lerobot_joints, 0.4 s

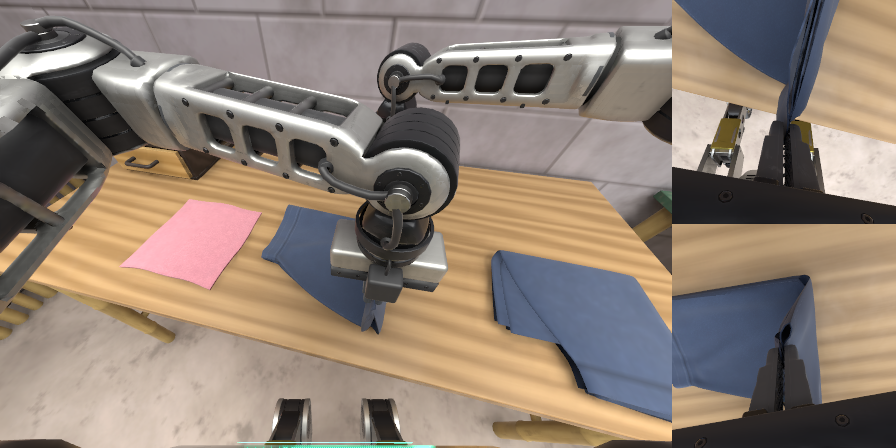R joints 103 25 -104 88 -78 83 -109, 481 -95 978, 0 0 -100, -18 -98 0, 4. L joints 98 4 -91 116 -82 86 -79, 256 -53 979, 0 0 -100, -18 -98 0, 4. Torso joints 407. Base. Head 0 48. Camera 119 0 1278, 67 0 -74, 0 -100 0
{"right_j1.pos": 103.3, "right_j2.pos": 25.4, "right_j3.pos": -103.8, "right_j4.pos": 87.6, "right_j5.pos": -77.6, "right_j6.pos": 82.6, "right_j7.pos": -109.4, "right_grip.pos": 4, "left_j1.pos": 98.4, "left_j2.pos": 3.8, "left_j3.pos": -90.6, "left_j4.pos": 116.0, "left_j5.pos": -82.5, "left_j6.pos": 86.1, "left_j7.pos": -78.7, "left_grip.pos": 3, "t1.pos": 407.0, "forward.pos": 0.0, "left.pos": 0.0, "turn_left.pos": 0.0, "pan.pos": 0.1, "tilt.pos": 48.1}

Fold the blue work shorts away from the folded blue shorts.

{"right_j1.pos": 105.1, "right_j2.pos": 31.4, "right_j3.pos": -105.8, "right_j4.pos": 92.3, "right_j5.pos": -77.2, "right_j6.pos": 81.8, "right_j7.pos": -107.5, "right_grip.pos": 0, "left_j1.pos": 98.5, "left_j2.pos": 0.0, "left_j3.pos": -90.3, "left_j4.pos": 113.2, "left_j5.pos": -82.3, "left_j6.pos": 86.4, "left_j7.pos": -81.3, "left_grip.pos": 0, "t1.pos": 406.3, "forward.pos": 0.0, "left.pos": 0.0, "turn_left.pos": 3.4, "pan.pos": 0.1, "tilt.pos": 48.1}
